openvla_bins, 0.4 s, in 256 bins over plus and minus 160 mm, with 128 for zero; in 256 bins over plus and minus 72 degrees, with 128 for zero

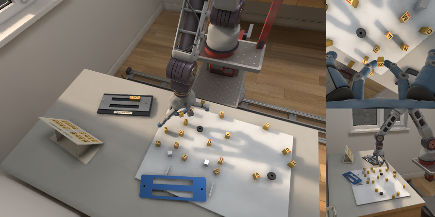R 80 27 796, 9 57 81, -94 32 -11, 126, tips 18 -98 131, 18 104 128, -18 15 149, -18 -15 149. Camera 758, -8 -57 -82

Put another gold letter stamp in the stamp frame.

63 108 150 133 161 175 255 128 128 128 128 128 128 128 128 128 128 128 128
